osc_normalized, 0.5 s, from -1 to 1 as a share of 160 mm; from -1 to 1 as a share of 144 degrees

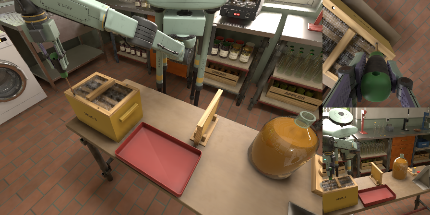R 561 -466 365, 0 1 -100, 25 -97 0, 31. Base. Camera 1078 -5 686, -70 -9 -71, -12 99 -1

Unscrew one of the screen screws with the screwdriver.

[-0.010, 0.011, 0.002, 0.000, -0.002, 0.427, 0.75, 0.000, 0.000, 0.000]
